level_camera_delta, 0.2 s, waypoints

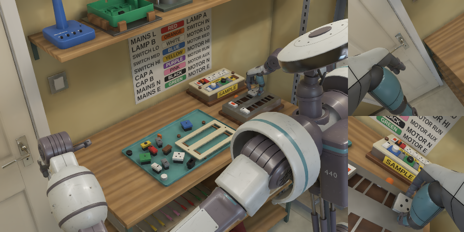R 367 1168 1925, 0 100 0, -64 0 77, 25, tips 22 27 153, 22 88 155, 9 56 79. L -435 961 1052, 0 100 0, 65 0 -76, 119, tips 21 14 152, 30 -130 154, 6 -130 154. Base. Camera 1249, -3 56 83, 100 5 0

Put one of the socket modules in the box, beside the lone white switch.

R500499500500500500501t500499500i500501500m500500500 L500500500 B500500500
